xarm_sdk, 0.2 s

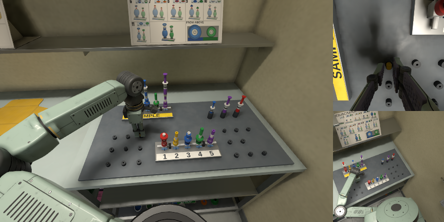R 633 137 51, 0 0 -100, -99 -11 0, 18. Base. Camera 240 3 535, 74 3 -67, 4 -100 0
arm.set_servo_cartesian([632.6, 136.7, 50.6, -179.9, 0.0, -83.8])
arm.set_gripper_position(131)
base.move(0.0, 0.0, 0.0)

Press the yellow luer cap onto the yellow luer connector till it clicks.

arm.set_servo_cartesian([632.7, 136.6, 43.7, -179.9, 0.1, -83.8])
arm.set_gripper_position(123)
base.move(-0.1, 0.0, 0.0)
